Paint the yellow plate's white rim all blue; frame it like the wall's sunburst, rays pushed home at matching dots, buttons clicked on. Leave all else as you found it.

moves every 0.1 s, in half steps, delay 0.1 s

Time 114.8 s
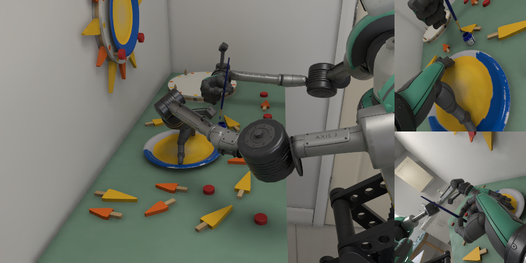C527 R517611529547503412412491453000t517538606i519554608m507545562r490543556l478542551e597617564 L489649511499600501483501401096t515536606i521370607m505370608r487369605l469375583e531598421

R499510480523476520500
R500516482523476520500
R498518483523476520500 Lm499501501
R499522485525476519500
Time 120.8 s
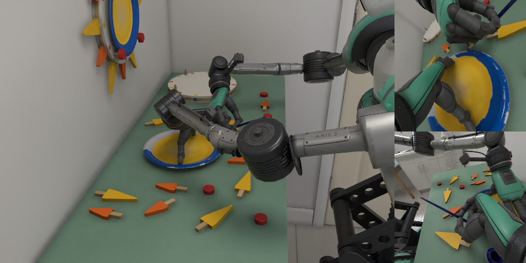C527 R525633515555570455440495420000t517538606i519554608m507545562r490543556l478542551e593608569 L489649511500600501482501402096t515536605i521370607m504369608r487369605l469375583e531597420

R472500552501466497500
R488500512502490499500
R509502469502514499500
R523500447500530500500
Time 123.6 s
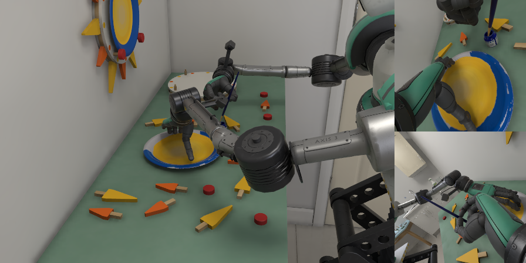C527 R519614520545520413412492453000t518538606i519553608m507545562r490543556l478542551e602612569 L488646512500600500528500404096t515536606i521370607m504370608r487369605l469375583e529597412

R493494550469510482500e503526483 L499500503500458500500
R494496538475508485500e499528480 L499500503500458500500
R497498526482504491500e498524483 L499502503500462500500
R500498513491502495500e498510492 L499512503500476500500
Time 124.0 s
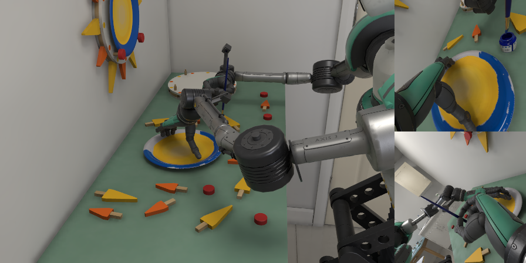C527 R518611530540495408408494460000t518538606i519553608m507545562r490543556l478542551e602616567 L487647512500600500554500416096t515536606i521370607m504370608r487369605l469375583e528596411

L500524500500492500500
L499518498500514500500
L501510497500528500500
L499508498499524498500
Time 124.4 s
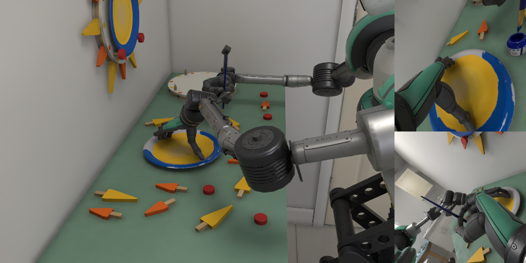C527 R518611532539491408408494461000t518538606i519553608m507545562r490543556l478542551e602617566 L487649513499600500560501420096t515536606i521370607m503369607r487369605l469375583e529597412

hold
Lm502500501
Lm502500502
hold
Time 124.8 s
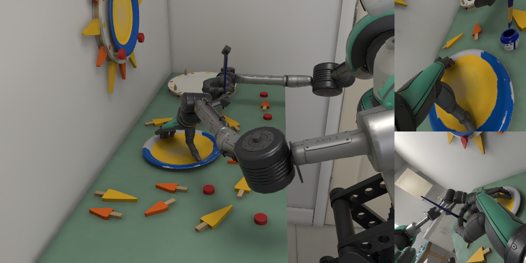C527 R518611532539491408408494461000t518538606i519553608m507545562r490543556l478542551e602617566 L487649512499600501552501414096t515536606i521370607m503369607r487369605l469375583e528597411

R498504501 L504508498499510498500
R498514501 L505508497497524499500m502501501
R498526501e492518484 L505508497497536499500
R496536502e492524479 L505508496498542496500m503501501
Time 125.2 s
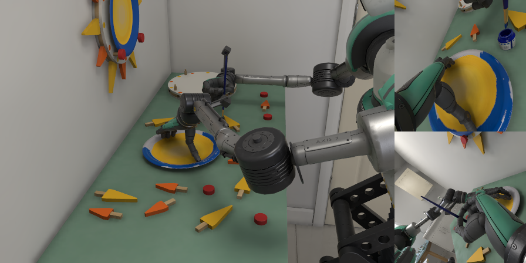C527 R518612532539491408408494461000t518538606i519553608m507545562r490543556l478542551e602618565 L487649512499600501546501411096t515536606i521370607m503369608r487369605l469375583e528597411

R496540502 L505508496498544496500
R497540504 L505508496499544498500
R499530503 L505508497497544499500
R501516502 L505510497497542499500
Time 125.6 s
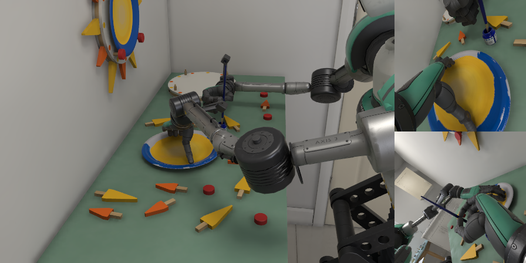C527 R517619532539491408408494462000t518538606i519553608m507545562r490543556l478542551e600621562 L487649512499600501520501402096t515536606i521370607m505370608r487369605l469375583e529598413

L505510497497542499500m501500501
L505510497499544498500
R499486498 L505510497499536498500t500501499
R499464498 L504510498497520499500
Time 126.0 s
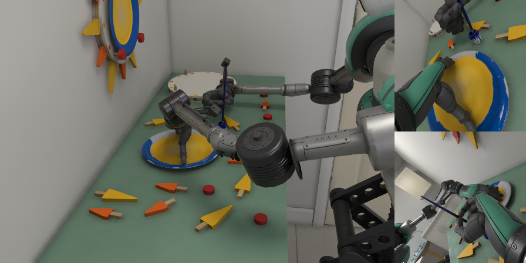C527 R517622532539491408408494461000t518538606i519553608m507545562r490543556l478542551e600622561 L488649512499600501492501400096t515536606i521370607m504370608r487369605l469375583e530598418

R500448496503500501500
R501448493504498503500 Lt499501500
R499460489507492505500
R495480485512486512500 Lt499501500
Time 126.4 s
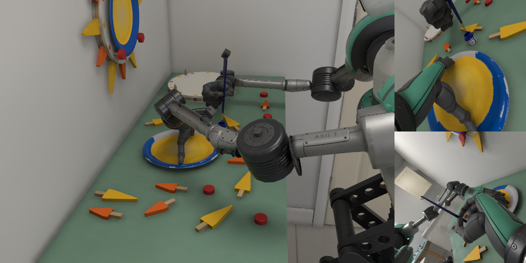C527 R517613531539493408408494461000t518538606i519553608m507545562r490543556l478542551e601620563 L488649512500600501485501401096t516536606i521370607m504370608r487369605l469375583e530597420

R493496481520480517500 Lt497501500
R495506480521476521500 Lt498501499m502500500
R496508482523476520500e454476498 Lt499500499
R496512482523476520500e459474498 Lt502500499
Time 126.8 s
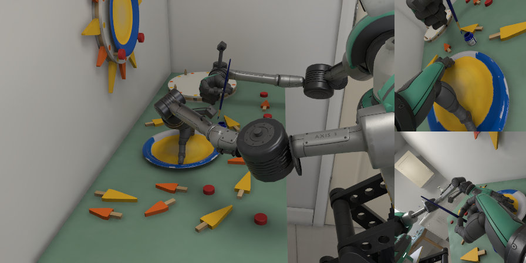C527 R517612528551508414415490449000t518538606i519553608m507545562r490543556l478542551e594617563 L488649512500600501485501401096t515537607i521370607m504370608r487369605l469375583e530597420

R496516482525476519500e461476497 Lt498500499
R497522481525476519500e463482492
R497524481525476519500
R499524485525476519500
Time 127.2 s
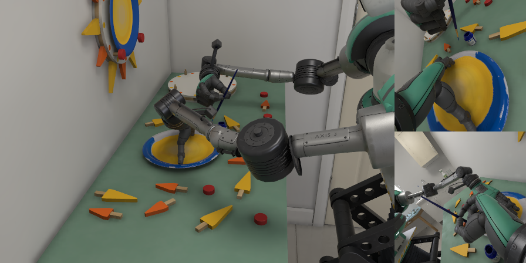C527 R517616525562529427426489434000t518538606i519553608m507545562r490543556l478542551e586613562 L488649512500600501485501401096t515536606i521370607m504369607r487369605l469375583e531597420

R500526487523476520500 Lt499500500m502500502
R501528488524476522500
R501530488522476523500
R500530491522476523500
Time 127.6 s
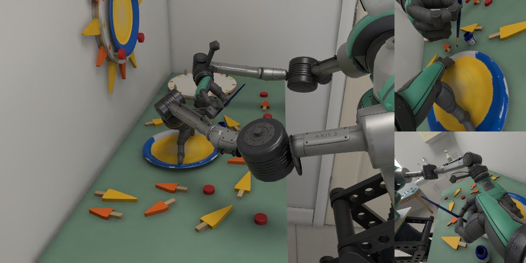C527 R517622522567548444440492421000t518538606i519553608m507545562r490543556l478542551e580610560 L488649512500600501485501401096t514536606i521370607m504369608r487369605l469375583e531597420

R500530496520478522500 Lt500501500m502501501
R501528497517480521500e492488502
R502524499513484518500e495490504 Lt501500500
R500516500509488513500e497492504 Lt500500501
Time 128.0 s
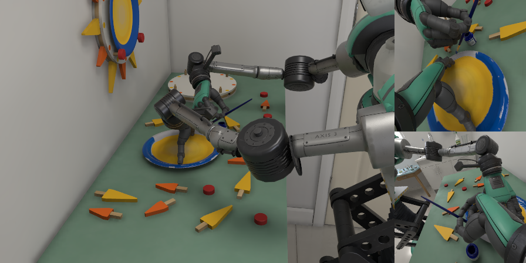C527 R517629522566565462454495412000t518538606i519554608m507545562r490543556l478542551e577609559 L488649512500600501485501401096t514537606i521370607m504370608r487369605l469375583e531597420

R500508500 Lt499500500
R500504500502498504500 Lt500501500
hold
Lt500500499
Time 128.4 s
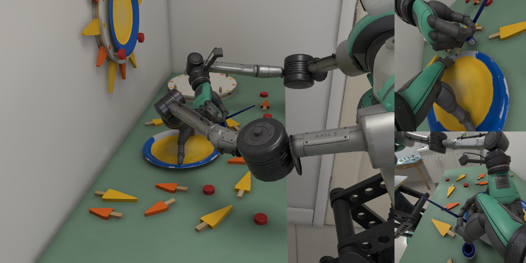C527 R518631522563571468459496409000t518538606i519553608m507545562r490543556l478542551e577608559 L488649512500600501484501401096t514537606i521370607m504369608r487369605l469375583e531597421

Lt499500499
R499500503 Lm501500501
R495504509499496498500 Lt500500499
R492510515498492496500
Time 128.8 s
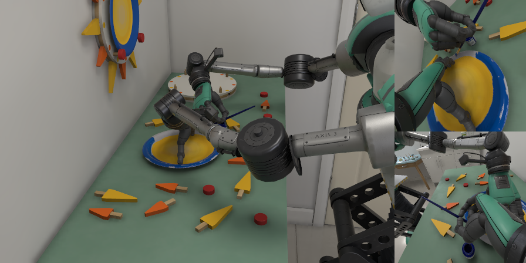C527 R518631522563571468459496409000t518538606i519554608m507545562r490543556l478542551e577608559 L488649512500600501484501401096t514536605i521370607m504369608r487369605l469375583e531597420

R493514512e481486494 Lt501501499m501501502
R497514504e495490504
R512510488500512500500e531504523
R524504466500526500500
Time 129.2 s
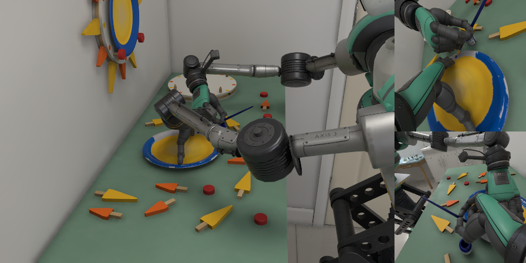C527 R517634524565570470462496408000t518538606i519554608m507545562r490543556l478542551e574606558 L488649512500600501484501401096t514536605i521370607m504369608r487369605l469375583e531597420

R530498452500536500500 L501508497497502499500
R528498444500538500500 Lt501502498
R521498438500538500500 Lm501501501
R513498436498538501500
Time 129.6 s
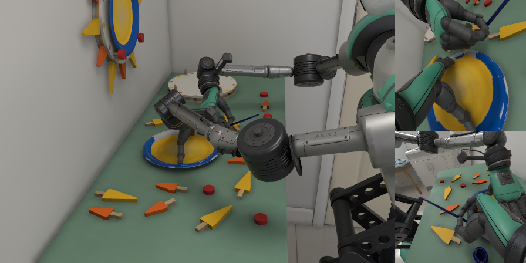C527 R521634515558570458444496417000t517538606i519554608m507545562r490543556l478542551e587609565 L488649512500600501484501401096t515536605i521370607m504369608r487369605l469375583e531597420

R504500436498538501500
R500500440498536501500 Lt501503498
R502498463500522500500
R505498493499506498500
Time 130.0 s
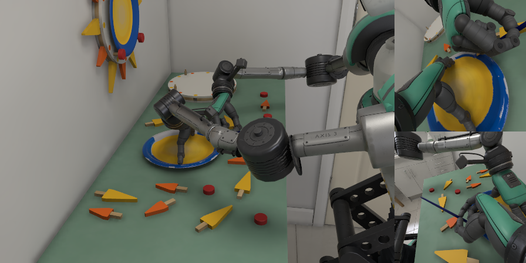C527 R522634502545570445425496434000t518538606i519554608m507545562r490543556l478542551e597611569 L488649512500600501484501401096t515537605i521370607m504369608r487369605l469375583e531597421

R505498529499486498500
R501500553500474500500 Lt501502498m501502501
R496500564500466500500
R490500565499464498500
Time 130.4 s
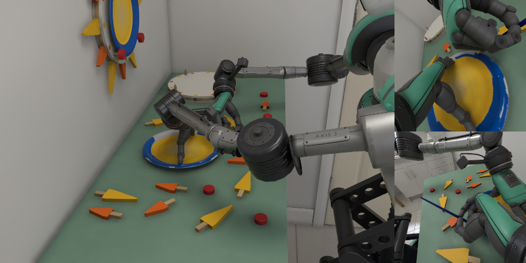C527 R524633505548570447429496430000t517538606i519554608m507545562r490543556l478542551e597610569 L488649512500600501484501401096t515537605i521370607m504369608r487369605l469375583e531597421

R483500562499462498500
R477502558500462500500
R471502554500462500500
R468500549500466500500
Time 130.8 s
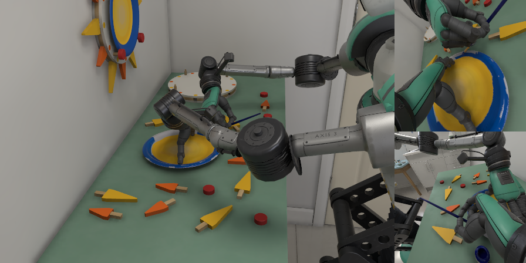C527 R521634518560570460448495415000t517538606i519554608m507545562r490543556l478542551e585609564 L488649512500600501484501401096t515537605i521370607m504369608r487369605l469375583e531597421

R481494534502478499500e450470480
R497488521e483476502 Lm501502502
R506494517e504484513
R510506511500502500500e513494514
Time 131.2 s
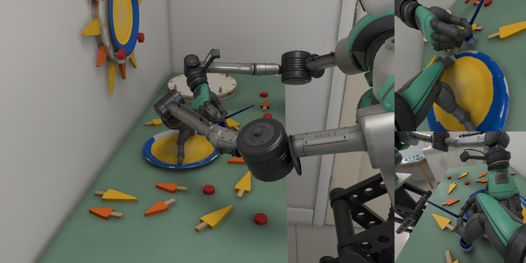C527 R517633526566570471463496407000t517538606i519554608m507545562r490543556l478542551e575604560 L488649512500600501484501401096t515537605i521370607m504369608r487369605l469375583e531597421

R518510487500514500500
R530506461500528500500
R534502443500536500500 Lm501502502
R532500438500538500500
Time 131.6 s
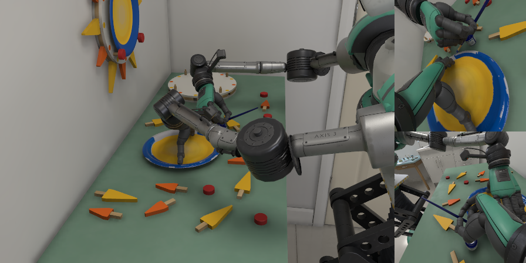C527 R521634524563570465455496411000t518538606i519553608m507545562r490543556l478542551e582605564 L488649512500600501484501401096t515537605i521370607m504369608r487369605l469375583e531597421

R523500433498538501500
R517500429498538501500
R507500428497538499500 Lm501502502
R502498432497534499500 Lt500502498
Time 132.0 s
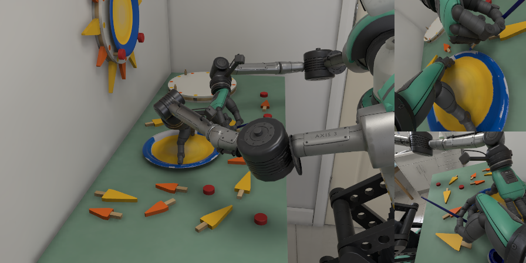C527 R526634510551570451433496425000t518538606i519553608m507545562r490543556l478542551e597606571 L488649512500600501484501401096t515537605i521370607m504369608r487369605l469375583e531597421

R498500459e515494508
R495500494500504500500e499496503
R493500530500486500500e482500495
R493500555500472500500
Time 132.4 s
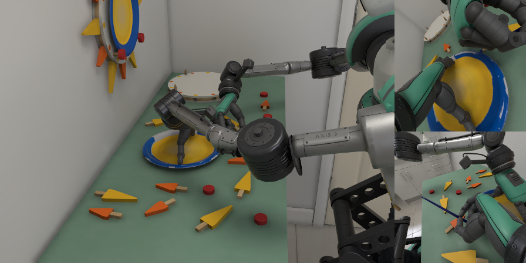C527 R525633501544570443423496436000t518538606i519553608m507545562r490543556l478542551e601606572 L488649512500600501484501401096t514537605i521370607m504369608r487369605l469375583e531597421

R492500566499464498500
R489502568499464498500
R481502565499464498500
R474500562500464500500
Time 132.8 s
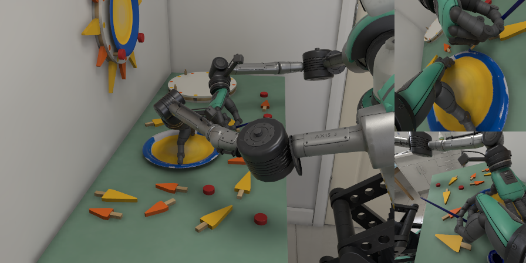C527 R524633513555570453438496422000t518538606i519553608m507545562r490543556l478542551e593606570 L488649512500600501484501401096t515537605i521370607m504369608r487369605l469375583e531597420

R468500558500462500500
R469500546500468500500 Lm501502502
R488500508502490499500 Lt501502499
R514502469502516499500
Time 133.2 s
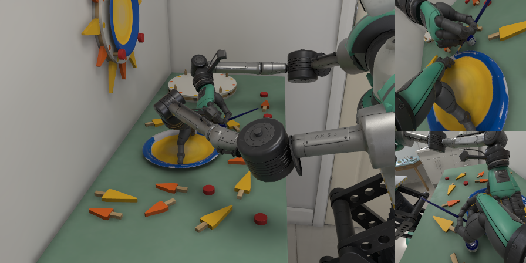C527 R519633525564570467458495409000t518538606i519553608m507545562r490543556l478542551e579605562 L488649512500600501484501401096t515537605i521370607m505370608r487369605l469375583e531597420

R527502447500532500500
R527500442500536500500 Lm499502501
R521498438500536500500 Lm499501501
R516498437500536500500
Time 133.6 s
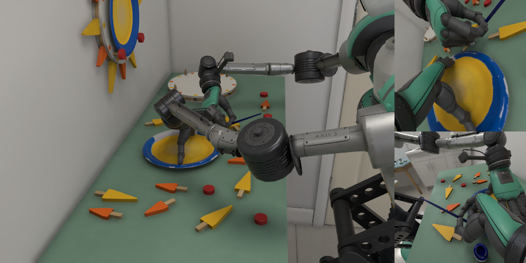C527 R523634517558570458445496417000t518538606i519553608m507545562r490543556l478542551e588607567 L488649512500600501484501401096t515537605i521370607m505370609r487369605l469375583e531597420

R508500434498536501500
R503500438498534501500 Lt501501498
R499500458497522499500 Lm499500501
hold
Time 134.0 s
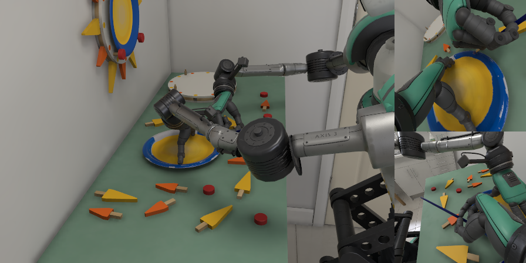C527 R524633503546570446426496432000t518538606i519553608m507545562r490543556l478542551e598608571 L488649512500600501483501401096t515537605i521370607m504371609r487369605l469375583e531597421

hold
Lt501502498
Lm499500500
R500500500500502500500
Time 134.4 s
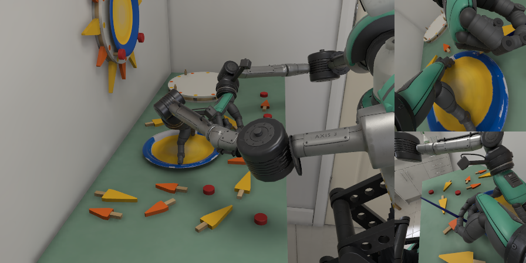C527 R524633501544570443424496435000t518538606i519553608m507545562r490543556l478542551e599608571 L488649512500600501483501401096t515537605i521370607m504370609r487369605l469375583e531597420

R500498500 Lm499499500
R499482503
R497462508496500497500 L499506498
R494456519487504491500 L499496498
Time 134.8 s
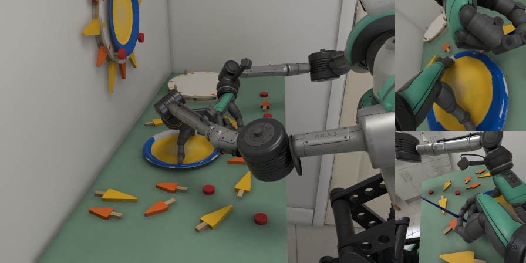C527 R524632501544569443423496436000t518538606i519553608m507545562r490543556l478542551e600608571 L489649512500600501483501401096t515537605i521370607m504370608r487369605l469375583e531597421

R490462529477508485500 L499486498497498499500
R488468539471510481500 L498484501498484501500
R490466543465510479500 L499488503500470500500t500500501e490494471
R489468546465510479500 L498496501500462500500m501500500
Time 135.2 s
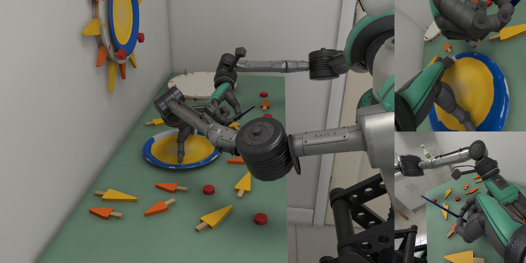C527 R522624506546557433420494440000t518538606i519553608m507545562r490543556l478542551e600607572 L488647512500600500487500401096t515537605i521370607m503369608r487369605l469375583e530596419

R487470546465512479500 L496498500500460500500t500499501
R489474550466512481500 L496500502500460500500
R490478552464510482500 L497500504500460500500
R492480551464510482500 L496498502500460500500
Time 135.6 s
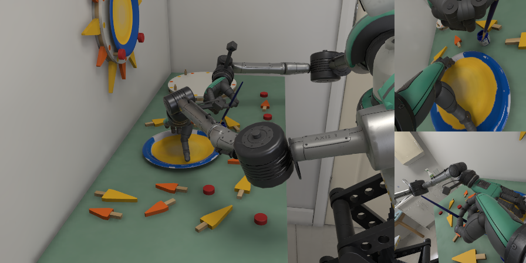C527 R520617515547533418415492448000t518538606i519553608m507545562r490543556l478542551e601609571 L488647512500600500514500401096t515537606i521370607m504369608r487369605l469375583e528596414

R492484551463510480500 L496498502500460500500
R494490552466510481500e505524487 L496498502500460500500
R495494549469510482500e504532480 L496500502500460500500
R497496539475508485500e505528482 L496500502500460500500
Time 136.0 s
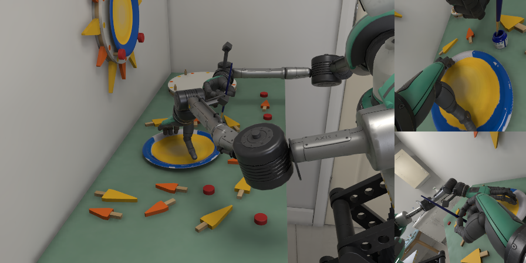C527 R518612525543505410410492457000t518538606i519553608m507545562r490543556l478542551e602612569 L487647512500600500541500409096t515537606i521370607m504369608r487369605l469375583e528595412

R497498526481506489500e502520486 L498502501500462500500
R500500513 L501514502500474500500
L501524502500492500500
R500498500 L500522500500514500500
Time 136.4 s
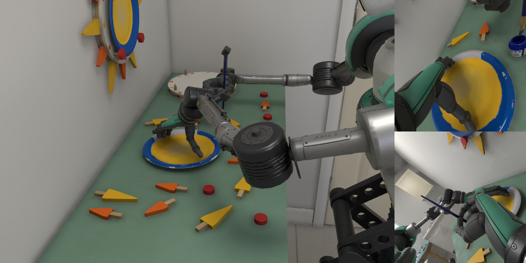C527 R517611532539490408408494462000t518538606i519553608m507545562r490543556l478542551e602616566 L486647513500600500562500422096t515536606i521370607m504369608r487369605l469375583e528595412

L501512497500528500500
L499508498499524498500m501501501
L499508498t499500501
hold
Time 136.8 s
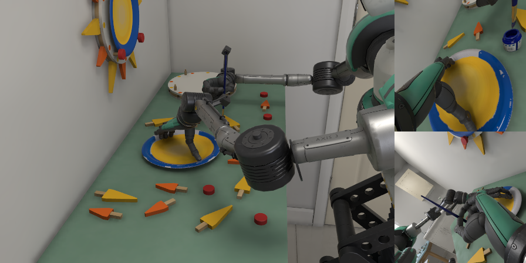C527 R518611531539490408408494462000t518538606i519553608m507545562r490543556l478542551e602616566 L486649513499600501553501415096t516537606i521370607m503369607r487369605l469375583e528596412

hold
R500500487507496505500e496506495 L501498497t498499501m502501501
R502502472516492510500e491510491 L501488497499504498500e496488497
R502502459525490515500e488504493 L499484498500516500500m502501501
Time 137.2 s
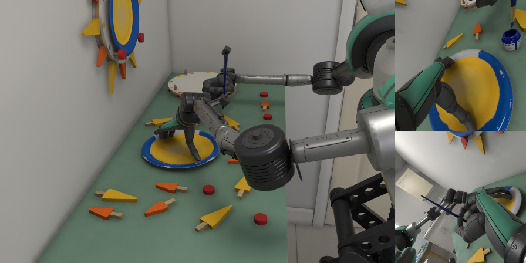C527 R518611531540492409408493461000t518538606i519553608m507545562r490543556l478542551e602617566 L486649513500600500552500415096t516537606i521370607m503369608r487369605l469375583e528596412

R506504453531488518500 L499486498500528500500m500500501
R508508449532486520500 L499494498500536500500t501500500m499500500
R509516451534486519500 L499498498500536500500
R508522454534488519500 L497500499500536500500t501500499
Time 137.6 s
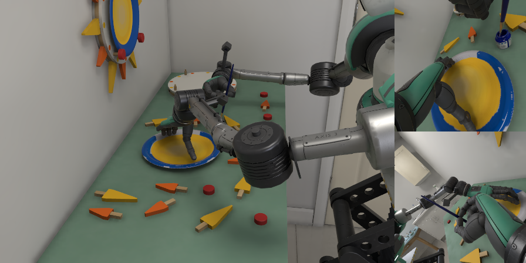C527 R519613522547514413413491452000t518538606i519553608m507545562r490543556l478542551e600616565 L486647512500600500538500407096t514536607i521370607m505370609r487369605l469375583e528595412

R510526457535488521500 L499500498500536500500
R512530456534486519500 L499500498502536499500
R513534458532486520500 L499498498500536500500
R512536461533486522500 L498500496500536500500
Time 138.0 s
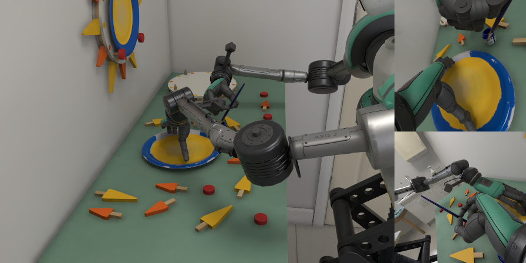C527 R521620513551540424419493442000t518538606i519553608m507545562r490543556l478542551e598615566 L486647512500600500513500401096t515536606i521370607m504370609r487369605l469375583e529595415

R512538465533488522500 L499502498500534500500
R511534468528488520500 L499514498500522500500
R509532473524490517500 L500522500
R507526483515492513500 L500520500
